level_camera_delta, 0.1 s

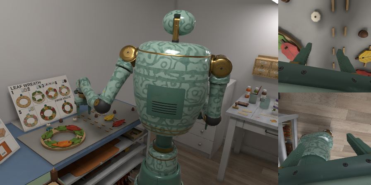R 467 741 1420, 0 100 0, 97 0 -26, 110. L -334 644 1337, 0 100 -1, 82 1 57, 65. Base. Camera 1530, 2 33 94, 100 -6 0

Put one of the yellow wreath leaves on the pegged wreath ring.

R500500500 L536500539501533499500 B500500500
